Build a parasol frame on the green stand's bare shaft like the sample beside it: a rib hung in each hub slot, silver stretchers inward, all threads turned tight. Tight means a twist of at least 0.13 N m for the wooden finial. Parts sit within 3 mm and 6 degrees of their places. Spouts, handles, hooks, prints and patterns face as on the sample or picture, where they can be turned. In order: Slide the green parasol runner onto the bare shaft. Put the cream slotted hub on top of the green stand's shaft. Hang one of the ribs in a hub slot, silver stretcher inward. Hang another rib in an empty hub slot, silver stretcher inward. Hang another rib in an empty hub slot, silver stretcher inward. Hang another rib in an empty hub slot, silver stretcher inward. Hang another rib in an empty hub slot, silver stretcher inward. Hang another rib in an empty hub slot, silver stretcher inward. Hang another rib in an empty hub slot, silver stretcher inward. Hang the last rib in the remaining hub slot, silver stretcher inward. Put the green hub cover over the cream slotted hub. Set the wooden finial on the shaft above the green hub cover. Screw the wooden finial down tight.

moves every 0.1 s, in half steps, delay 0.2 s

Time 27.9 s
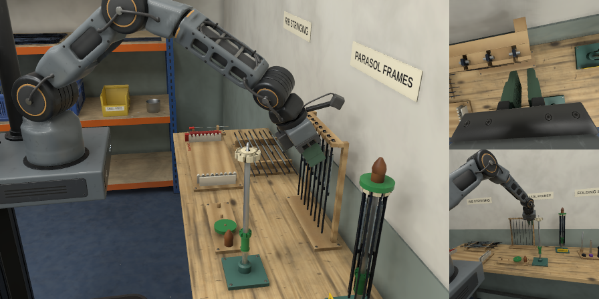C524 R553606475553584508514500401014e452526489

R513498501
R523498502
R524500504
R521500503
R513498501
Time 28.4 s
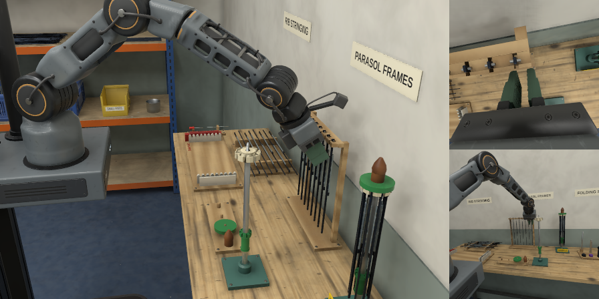C524 R555606475553584508514500401014e454528489

hold
hold
R500500500500500500486
hold
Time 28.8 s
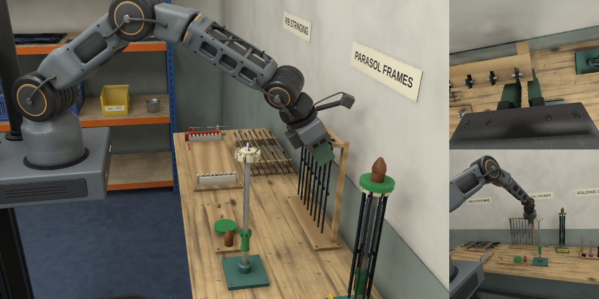C524 R558605475553584508514500401014e456530489

hold
hold
hold
hold
R500500500
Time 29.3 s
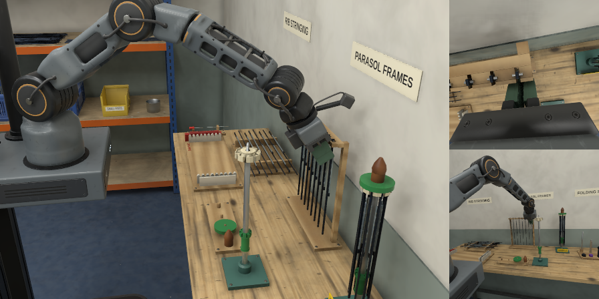C524 R558605475553584508514500401004e456530489

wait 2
R500498500
R497494499
R487492499
R475492497
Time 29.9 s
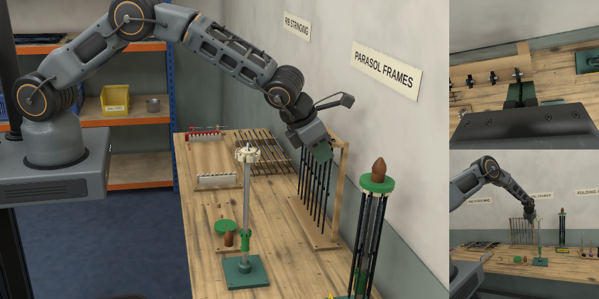C524 R558605476553584508514500401002e456530489

R456484495500506500500
R439476494500510500500
R417476504500512500500
R402482513501516502500
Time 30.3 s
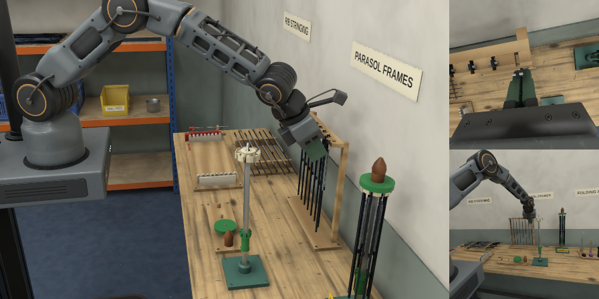C524 R554604475554584507513500401002e451525490

R394486516501518502500
R392490513500518500500
R390494502500516500500
R390496492501516502500
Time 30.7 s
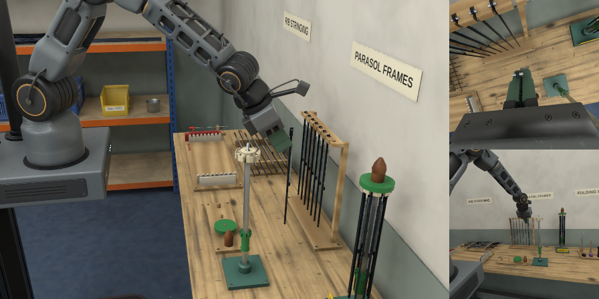C524 R532599476554584501500500400002e435511493

R398500475501518502500
R412502457501520502500
R444504429501520502500
R478506407499520503500
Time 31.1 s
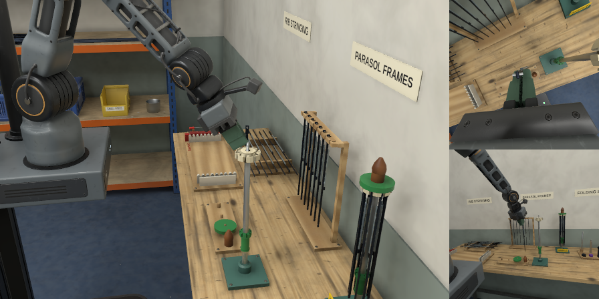C524 R508597474554584494487501401002e418503497

R501508409498516501500
R507506426500512500500
R506502458
R505500485
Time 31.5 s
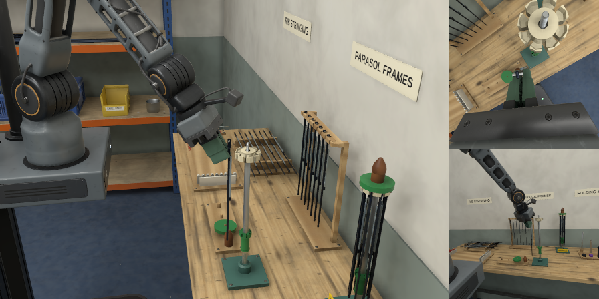C524 R501599457552584486474501404002e416503493

R502500499
hold
R502500499
R508500497500502500500
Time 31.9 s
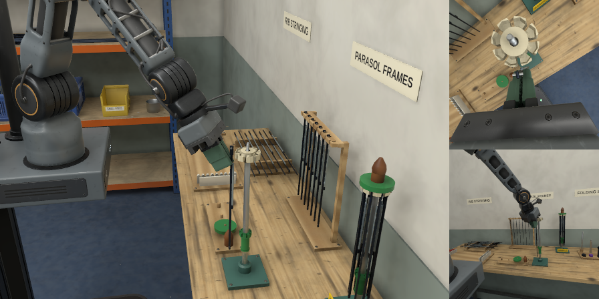C524 R502599451552584485471501404002e418504491

R515502493
R517502494500504500500
R514502496500506500500
R506504498500510500500
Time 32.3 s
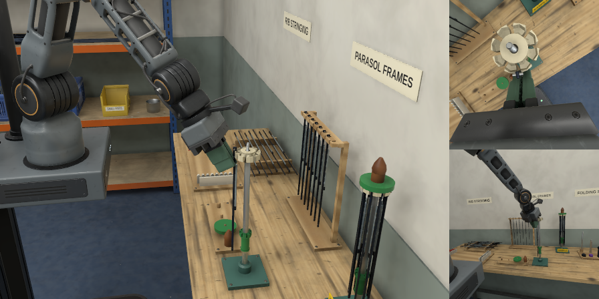C524 R504599451552584485470501405002e420504490

R503506501500512500510
R501504502500508500507
hold
hold
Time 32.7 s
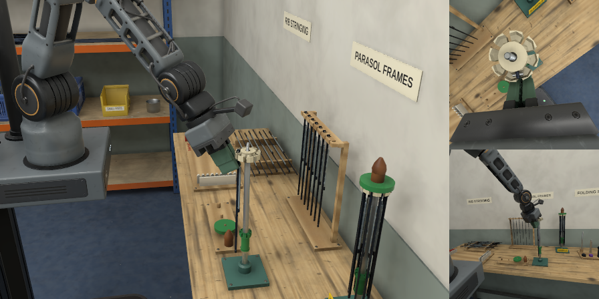C524 R506600450550584481463501407002e422505490

hold
hold
hold
hold
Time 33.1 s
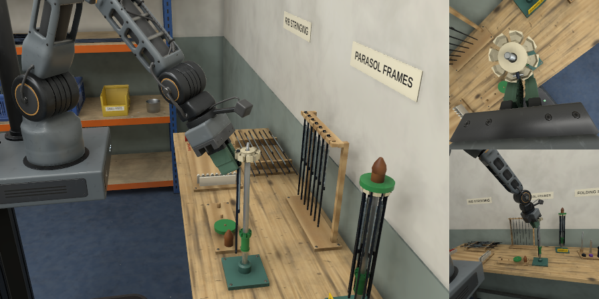C524 R506600450550584481462501407008e422505490

hold
hold
R486500504
R476500515500500500506
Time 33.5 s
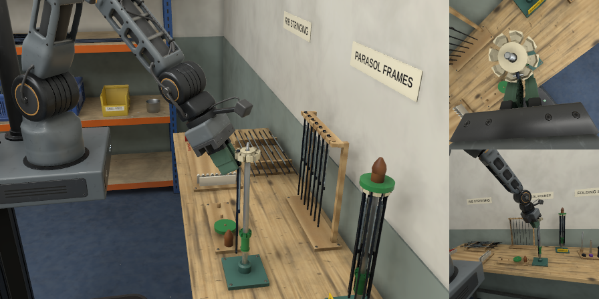C524 R506600450550584481462501407008e422505490

R491500534499494498500
R517502556500486500500
R541502574500480500500
R556502583500476500500
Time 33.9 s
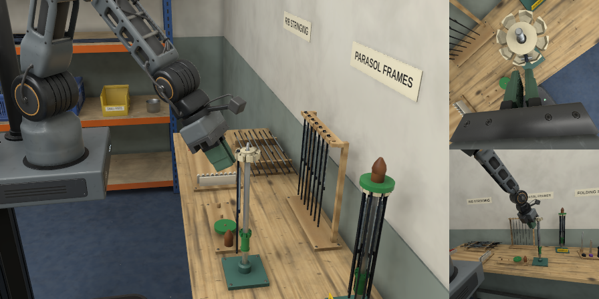C524 R503600456551584482466501406008e419504492

R575506573500474500500
R592512555500474500500
R603512538499474498500
R605512530499474498500
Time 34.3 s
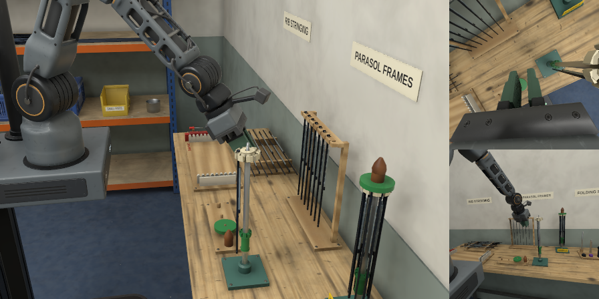C524 R517601472553584491483501401014e425506495

R606512524502474499500
R606512520502476499500
R595510518499478498500
R578506514499482498500
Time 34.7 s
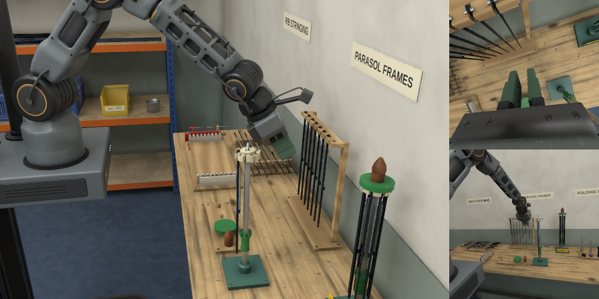C524 R538604478554584501500500400014e441515493

R556500509502490499500
R538500504
R520500501
R506500498499500498500
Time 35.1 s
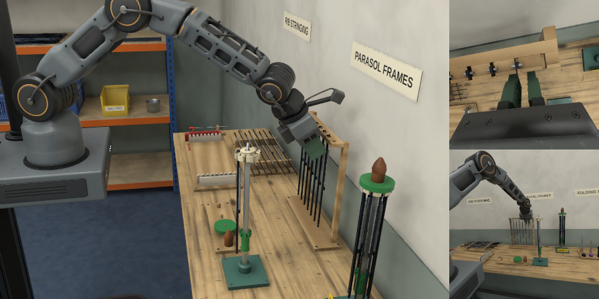C524 R556605482554584508514501401014e453526492

hold
R499498498500500500486
R500500500
R500500500
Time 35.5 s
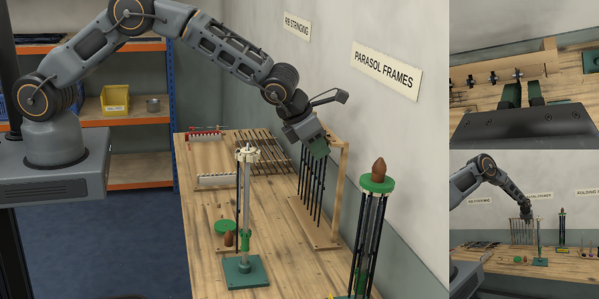C524 R557605482554584508514500401014e455528492

hold
hold
hold
hold
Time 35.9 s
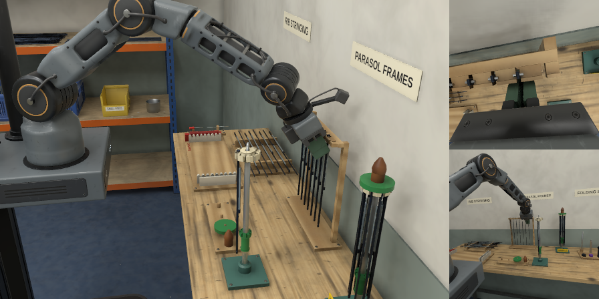C524 R557605482554584508514500401003e455528492

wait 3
R500496500
R497494499
R487492499
R473492496
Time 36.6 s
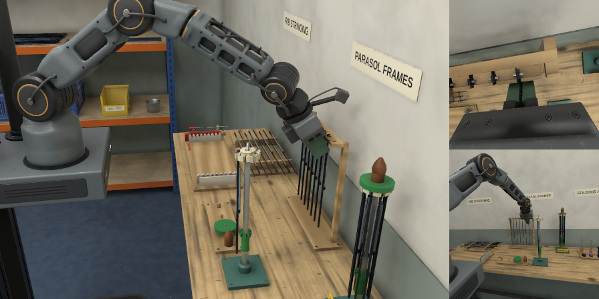C524 R557605482554584508514500401002e454528492

R456484495500496500500
R438478492500492500500
R415480490500490500500
R400486488501488502500
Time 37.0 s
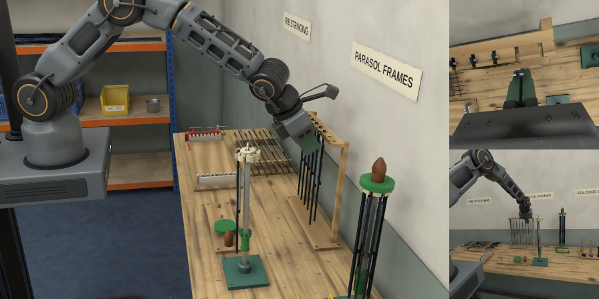C524 R550602481554584509516500401002e450523492

R391488489501488502500
R388492489501488502500
R389494483501488502500
R394494476500486500500
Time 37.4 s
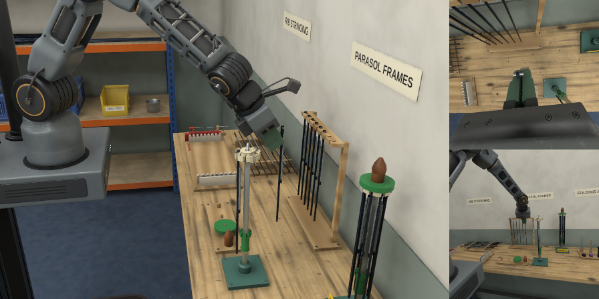C524 R528599478554583513524500403002e435511492

R399496461500486500500
R404498448501488502500
R418500432501486502500
R441502419501486502500
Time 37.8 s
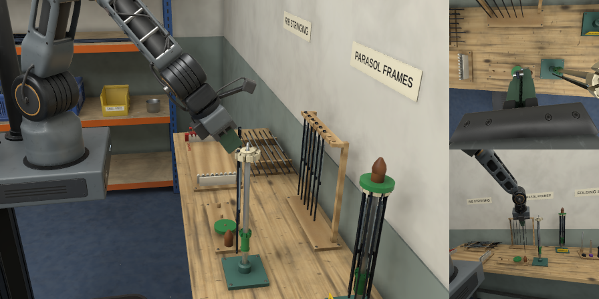C524 R504597471552583518533500406002e420504492

R482504409501486502500
R521506408498486501500
R542508421498490501500
R542506440500492500500
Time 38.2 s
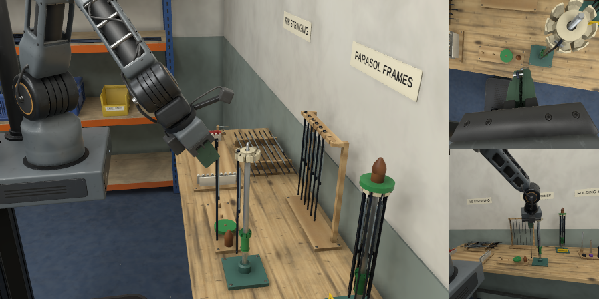C524 R496598453550583524543500410002e417504486

R524502468
R507500488
R500498500
hold
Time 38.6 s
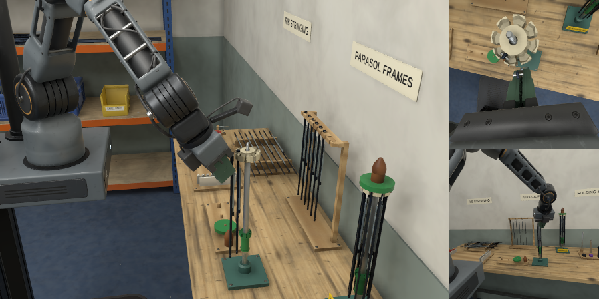C524 R503599442548584526548500412002e425511476

R503500501
R510500505
R517500508
R517502508
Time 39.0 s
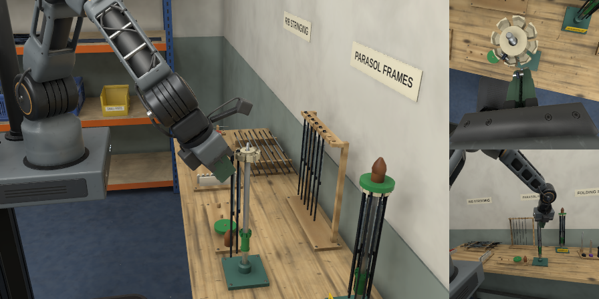C524 R503599442548583526547500412002e425511476

R512502507
R505504504
R501508502500502500500
R499506503500516500500
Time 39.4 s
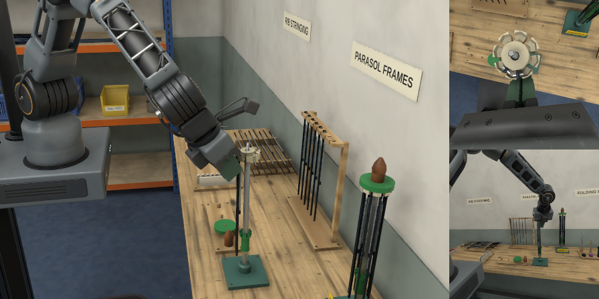C524 R506599444548584526547500412002e427511476

R497502507500530500500
R495498510500538500500
R498498511500538500500
R499500510500538500500
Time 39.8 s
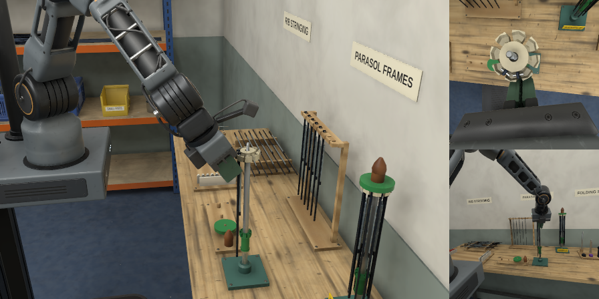C524 R506600445552583518533500406002e426510478

R499500510498538501500
R499500510498538501500
R499500510500538500500
R501500509500538500500
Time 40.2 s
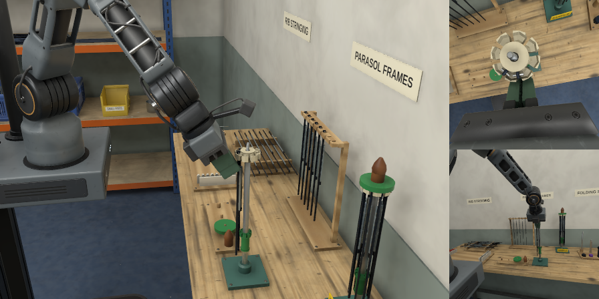C524 R505600447555584502504500400002e423507484

R501500509500538500500
R501500509500534500500
R500500507500526500510
R501500502500516500507
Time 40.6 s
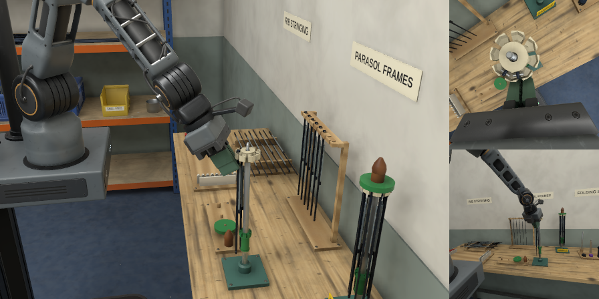C524 R505600449553584487475500403002e422505488

R500500500
hold
hold
hold
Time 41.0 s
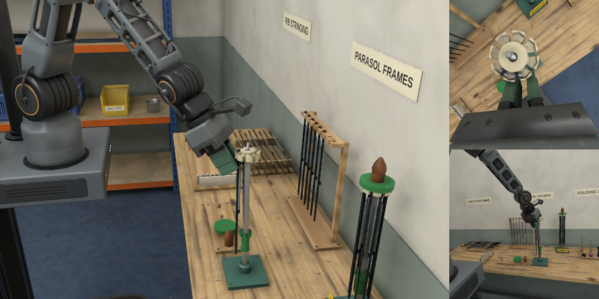C524 R506600450552584482466501406012e421505490

hold
hold
hold
R487500506
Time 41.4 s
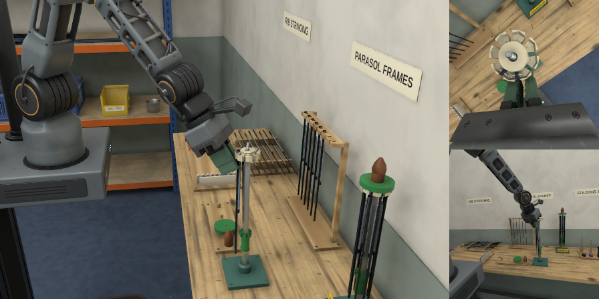C524 R505600450552584482466501406008e421505490

R478500514500498500506
R493498533500494500500
R519502555500488500500
R545504573500482500500
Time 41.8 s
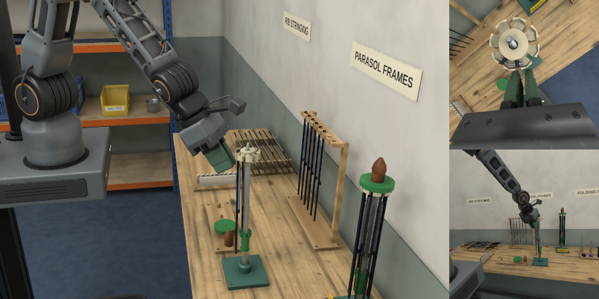C524 R503600451552584482466501406008e420504491

R562504581500478500500
R578506576500476500500
R589510564500476500500
R597512554502476499500
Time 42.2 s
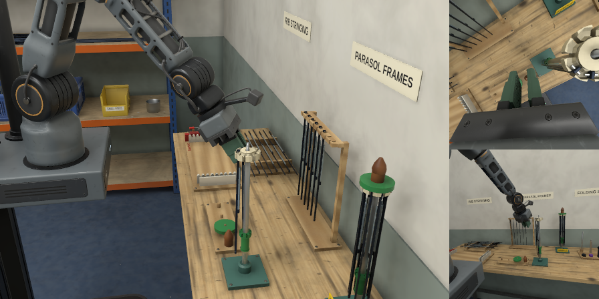C524 R513601469554584490481500402014e423505494

R601512549502476499500
R600512548499476498500
R599512546499476498500
R590508537502480499500
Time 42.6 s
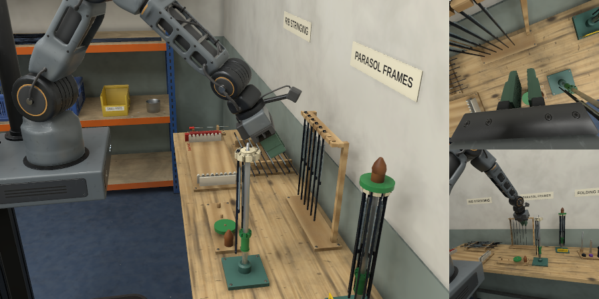C524 R535604481555584500499500400014e437512495

R577504524502484499500
R556500514501490497500
R537500505499496498500
R519500500
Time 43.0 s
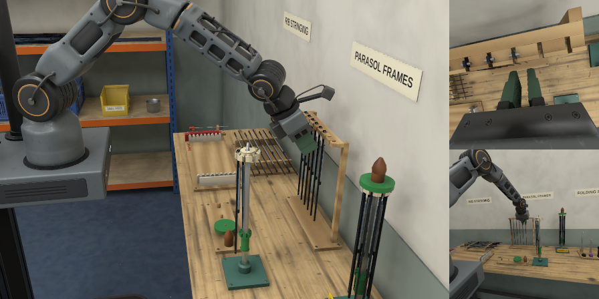C524 R553605489555583508513500401014e450523495

hold
hold
R500498500500500500486
hold
R500500500
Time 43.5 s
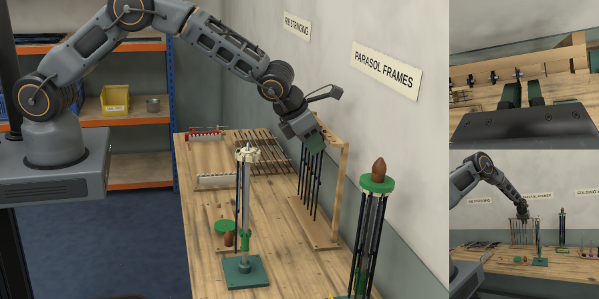C524 R556605489555583508514500401014e454526495

hold
hold
hold
hold
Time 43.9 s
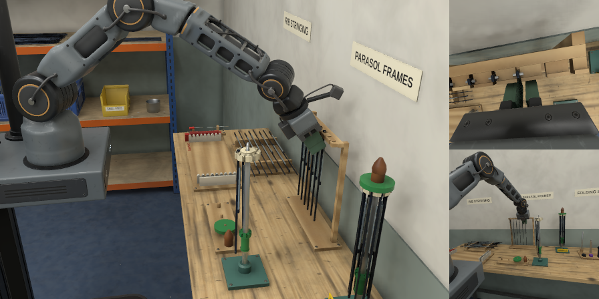C524 R556605489555583508514500401004e454526495

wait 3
R500498500
R497494499
R487492499
R473492496
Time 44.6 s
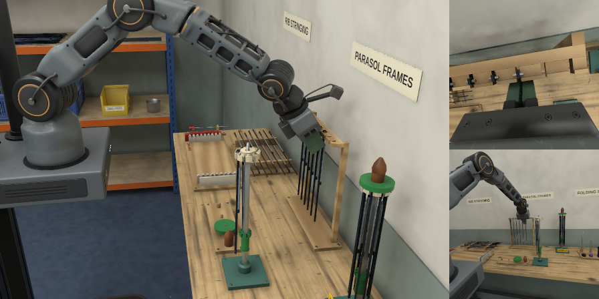C524 R556605489555583508514500401002e453526495

R457484492502498499500
R440476489502494499500
R420478483500492500500
R404486476501490502500
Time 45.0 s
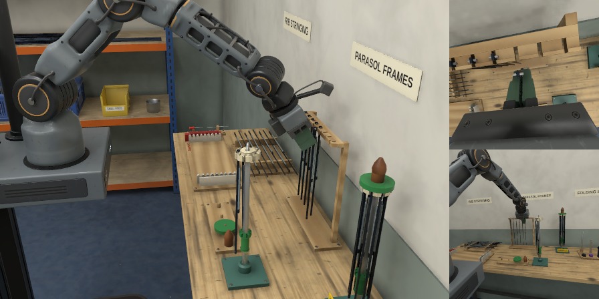C524 R549602487555583509515500401002e449521495

R396490472501490502500
R394492468500490500500
R395494466500490500500
R397494462501490502500
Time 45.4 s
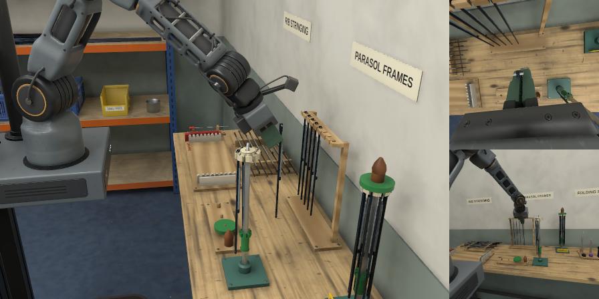C524 R528599482555583512522500402002e435510494

R403496453499488503500
R408498443499488503500
R419502433501490502500
R436504422501490502500
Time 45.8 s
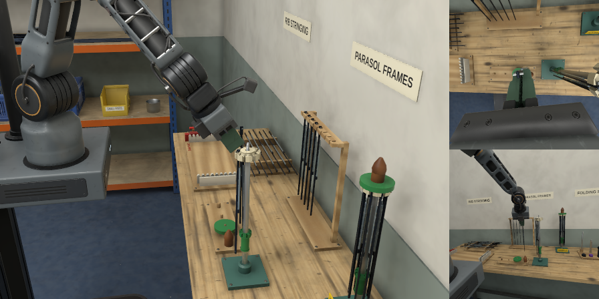C524 R505597472553583516530500405002e420504493

R479504411500488500500
R519506407500488500500
R535508418498490501500
R534506438498494501500
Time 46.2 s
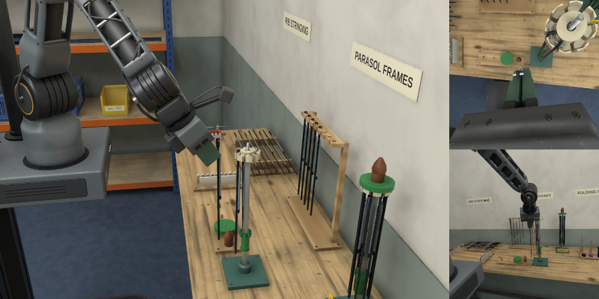C524 R496598454552583521538500407002e417504487

R522502467
hold
hold
hold
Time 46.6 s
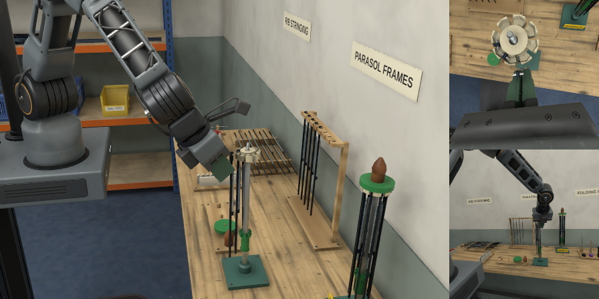C524 R503599443551583523541500409002e424510478

R509500503
R519500507500498500500
R517500508
R513502506
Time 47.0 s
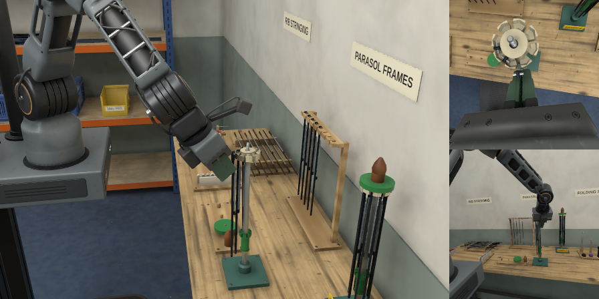C524 R504599444551583523541500409002e425510478

R507504503
R501506502500504500500
R498506504500516500500
R498502508500530500500
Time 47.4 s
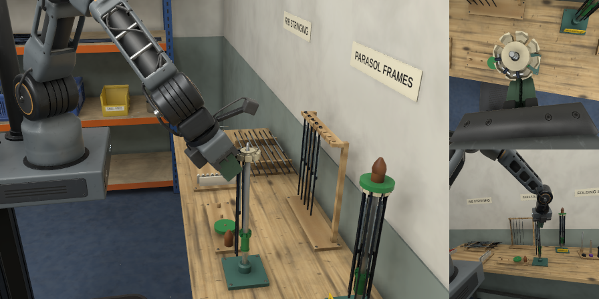C524 R506600445551583523542500409002e426511478

R499500510500536500500
R499500510500536500500
R498500508500538500500
R499500510500538500500
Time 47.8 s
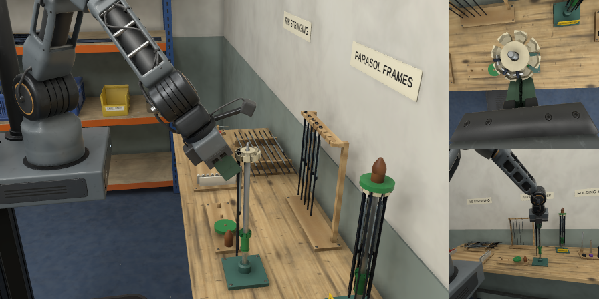C524 R506600446555583511520500402002e424508481

R499500510500536500500
R501500509500536500500
R501500509500536500500
R501500509501536502500
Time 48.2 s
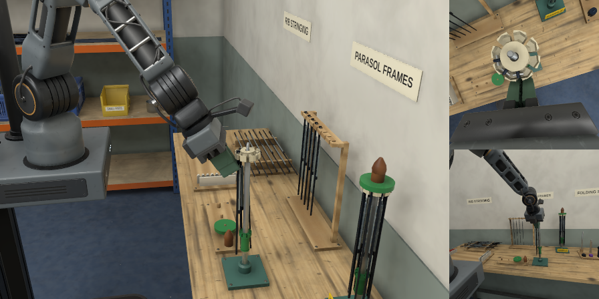C524 R505600448556583496491501400002e422506486

R500500507501528502500
R500500504500518500510
R501500502500510500507
hold
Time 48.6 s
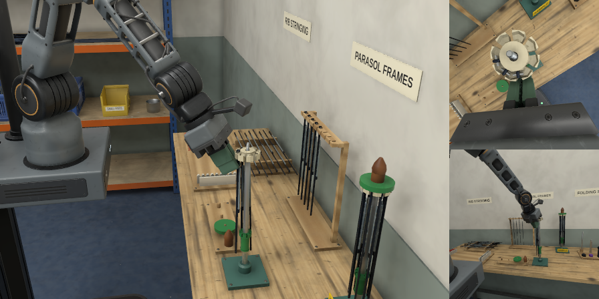C524 R505600450553583483469501405002e421505489

hold
hold
hold
hold
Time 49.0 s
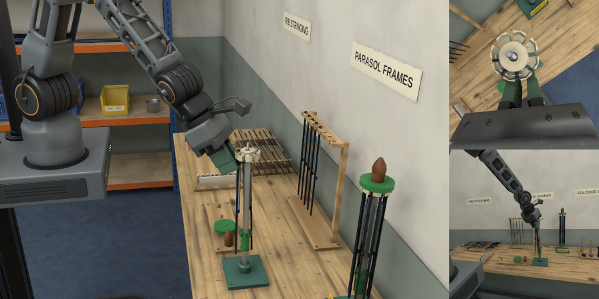C524 R506600450552583482466501406010e421505490

hold
hold
R486500504
R475500513500498500506
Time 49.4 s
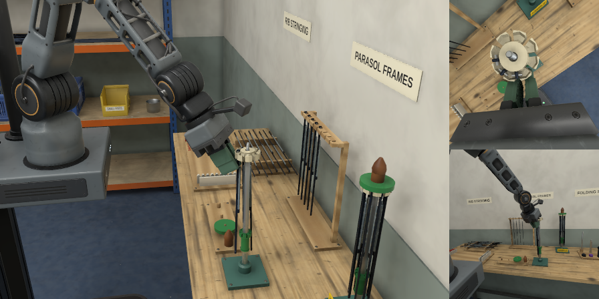C524 R506600450552583482466501406008e421505490

R484500534500494500500
R500502555500490500500
R517502575500486500500
R534502585500482500500
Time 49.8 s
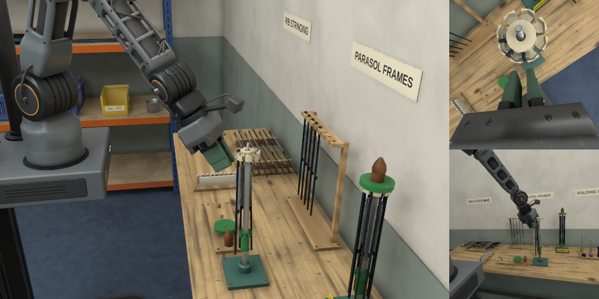C524 R502600455553583483469501405014e419503492

R556506580500478500500
R575508568500478500500
R586510559500480500500
R589510552501480497500
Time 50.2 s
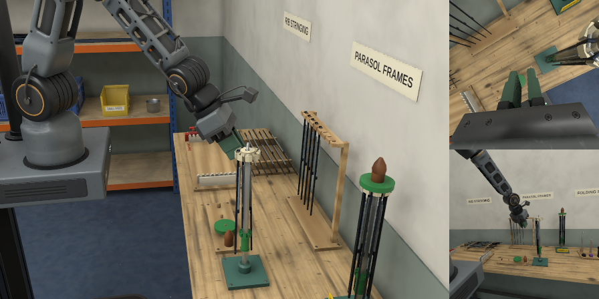C524 R512601473555583491483500401014e421504495

R590508551501480497500
R592508550500480500500
R592510550500480500500
R590510547501482497500
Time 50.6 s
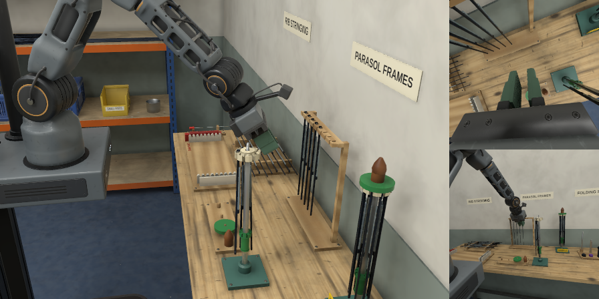C524 R531603485556583499498500400014e434510497

R579506534501484497500
R566502522500486500500
R550500511500492500500
R534500504
